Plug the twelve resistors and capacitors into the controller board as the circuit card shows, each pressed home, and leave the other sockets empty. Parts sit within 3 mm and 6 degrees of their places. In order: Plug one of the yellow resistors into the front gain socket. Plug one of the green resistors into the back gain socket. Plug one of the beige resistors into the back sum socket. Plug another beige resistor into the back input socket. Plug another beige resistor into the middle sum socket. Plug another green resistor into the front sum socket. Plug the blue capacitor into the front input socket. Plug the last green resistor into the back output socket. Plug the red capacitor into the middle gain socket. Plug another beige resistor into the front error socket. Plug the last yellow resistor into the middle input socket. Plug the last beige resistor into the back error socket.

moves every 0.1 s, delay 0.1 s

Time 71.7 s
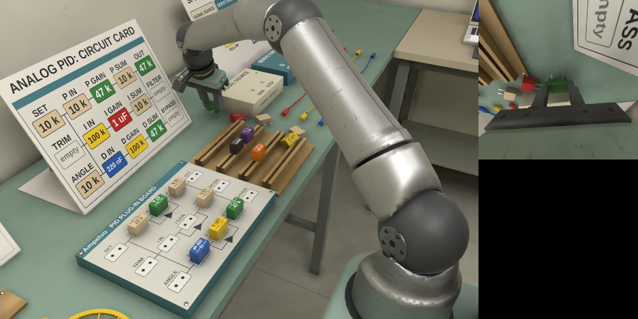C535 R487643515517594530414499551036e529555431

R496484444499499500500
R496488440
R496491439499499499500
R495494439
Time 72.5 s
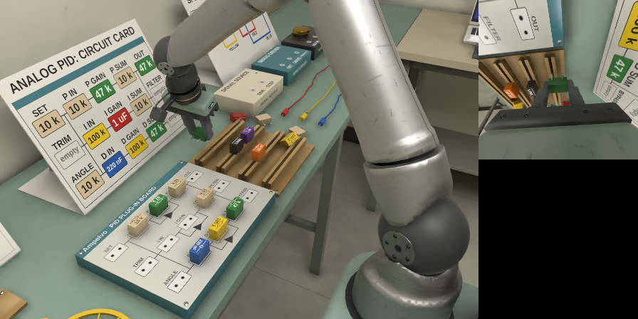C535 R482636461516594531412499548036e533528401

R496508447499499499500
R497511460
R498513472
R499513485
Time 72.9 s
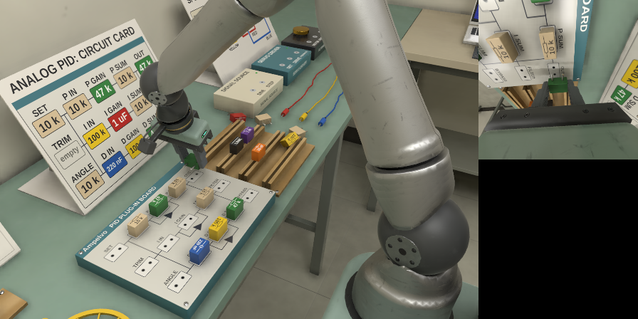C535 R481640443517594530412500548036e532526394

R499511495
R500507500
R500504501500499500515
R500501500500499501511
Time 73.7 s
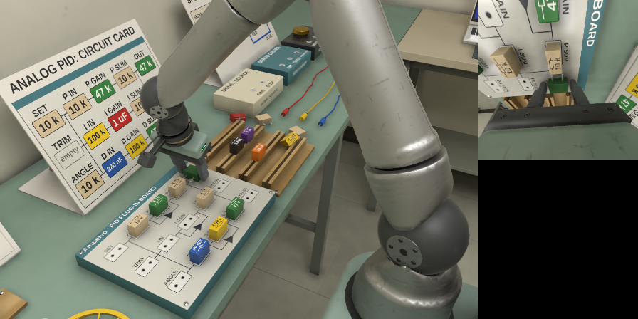C535 R481644442516594530412500547047e530527394

R500498500488500506500
R500498500483500509500
R500498499480500510500
R500499499476500512500
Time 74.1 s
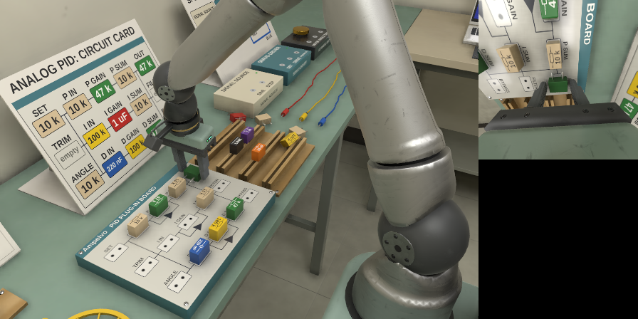C535 R481643441504600507412500547047e538527402

R499499500474500514500
R499500500473500514500
R499500499473500514500
R499500499474501514500
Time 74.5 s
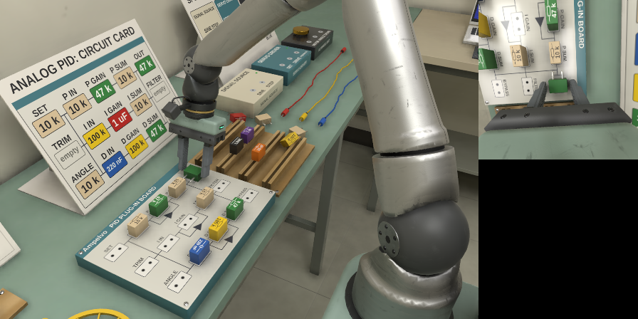C535 R480643441483593468412500547047e550534419

R500500499475500513500
R500501499479500511500
R500501500484500509500
R499501499489500506500
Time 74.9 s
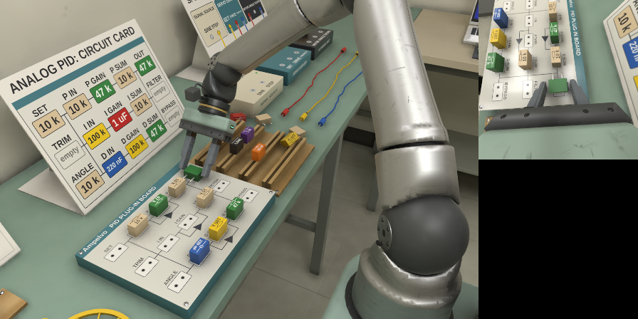C535 R480643441468575442412499547047e559546433

R500502500494500503500
hold
hold
hold
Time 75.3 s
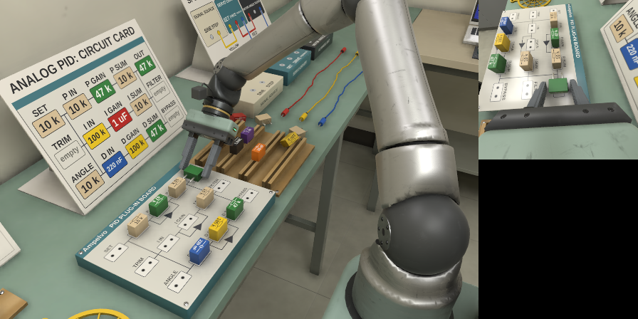C535 R480643441466571438412500547047e560548436

R500500500500500500460
R500500500500500500460
R500501500500500500462
hold
R500497500500501497500
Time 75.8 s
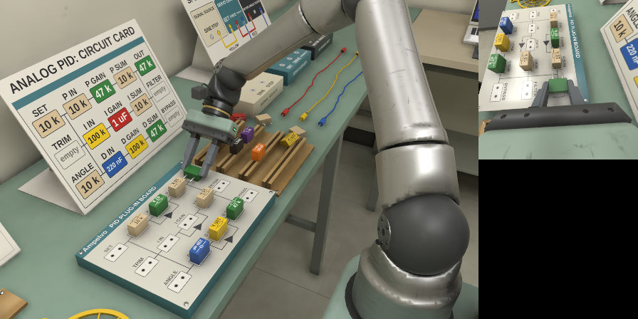C535 R480643441466571438412499547036e560548436

R500490500500503493500
R499486500500507484500
R500488500499512473500
R500491500500516466500
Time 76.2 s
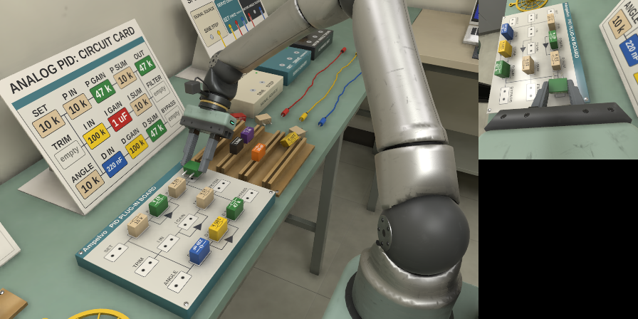C535 R480639441475576440418516554036e552543430

R500493500503518464500
R500494500505518465500
R500495501506518466500
R500497501508519466500
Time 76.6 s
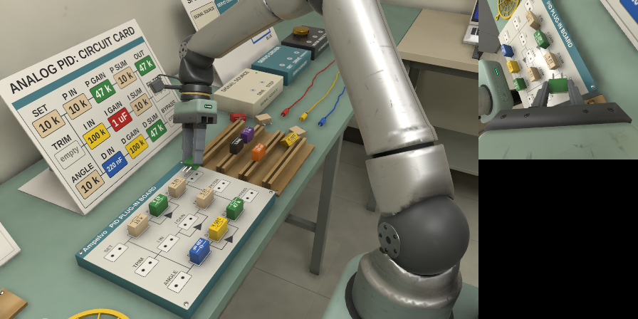C535 R480636441503584446454549574036e537541422

R500498500511519466500
R500498500513519468500
R500499500514519469500
R500500500516518469500
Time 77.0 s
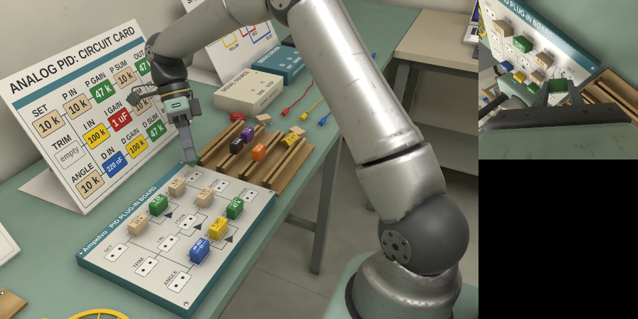C535 R480635442531584455505546589036e523545416

R500500500518517469500
R500502500518516472500
R500505501516513477500
R500505501511508484500
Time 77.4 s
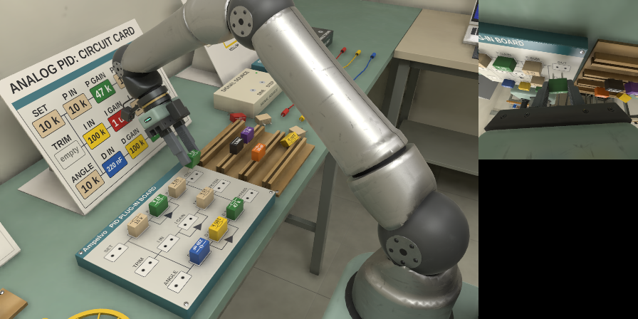C535 R480635442557574465542511590036e509553412

R500505500505504493500
R501505500
R500504499
hold
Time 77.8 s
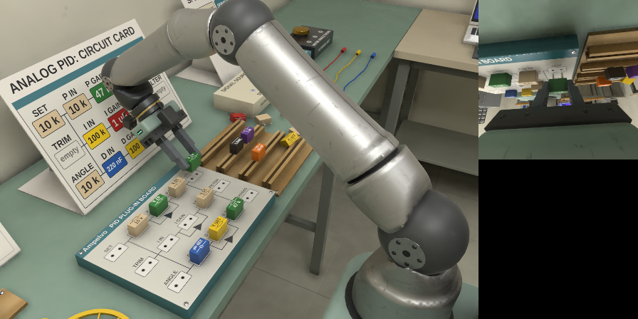C535 R481637442563571467547500588036e507555411

R500501500
hold
hold
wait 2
R501502500
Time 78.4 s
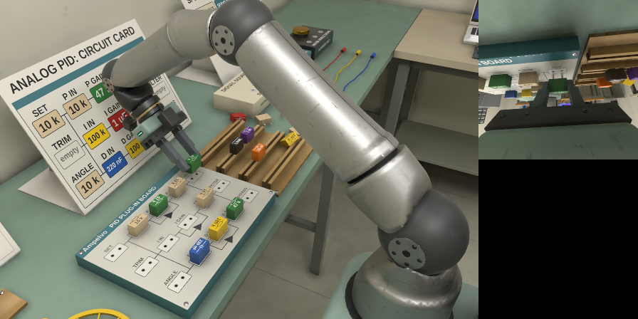C535 R480638442562571467547500588036e507555411

R501504500
R501505500
R501505500
R500505500
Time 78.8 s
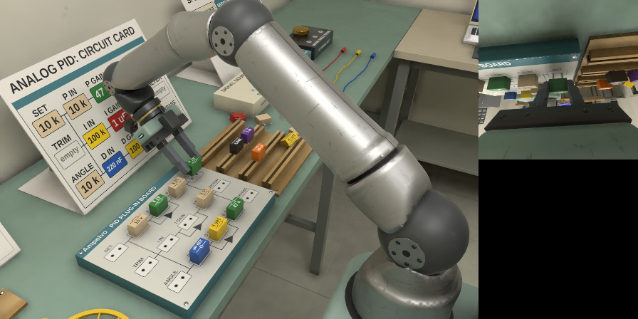C535 R481640442562571467547500588036e507556412

R500506500
R500507500
R500507500
R500506500
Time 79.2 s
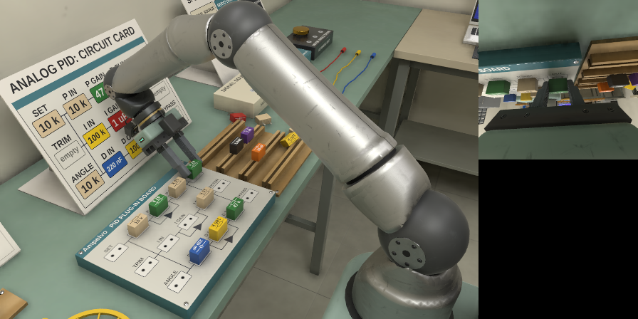C535 R481642442563570466547500588036e506557412

R500508500
R500510500
R500509500
hold
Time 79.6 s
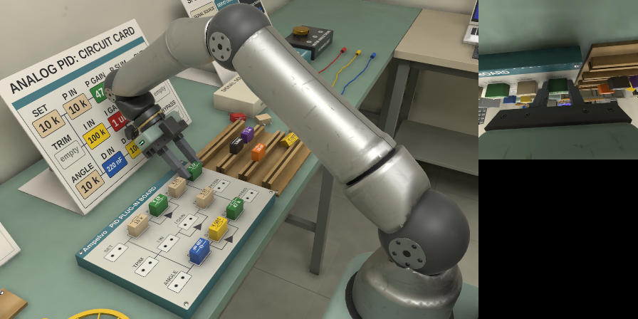C535 R481643442563570466547500588036e506558413

hold
R500503500
R500499500
hold
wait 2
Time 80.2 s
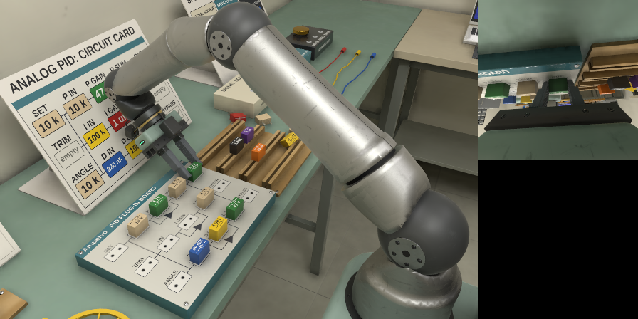C535 R481643442562571467547500588036e506557412

hold
R500498500500500500514
R500498500500500500512
R500499500
hold
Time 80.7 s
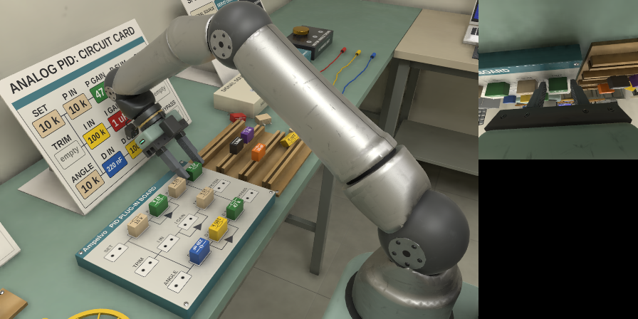C535 R481643442562571467547500588048e506557412

R500495500
R500486500
R500475502
R501464505502501502500
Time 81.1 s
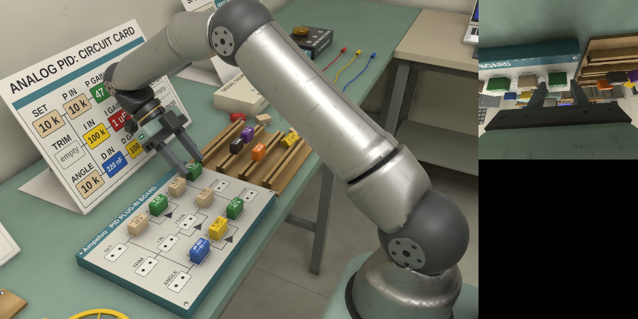C535 R481636442562571467547500588048e507554411

R506465517507503506500
R513475535515507511500
R518488551520511517500
R520496559522513521500
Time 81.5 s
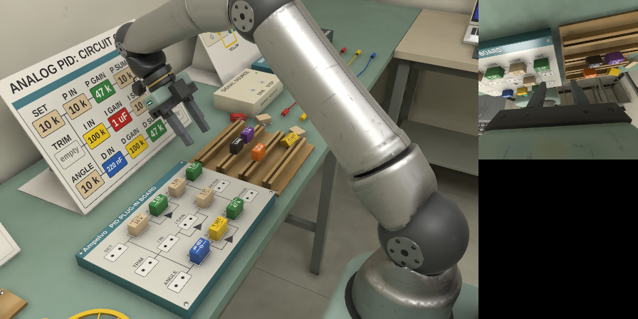C535 R486625456546586477557491582048e518542409

R521502562523514523500
R520506563522515524500
R520509562520516525495
R520513562518515526500
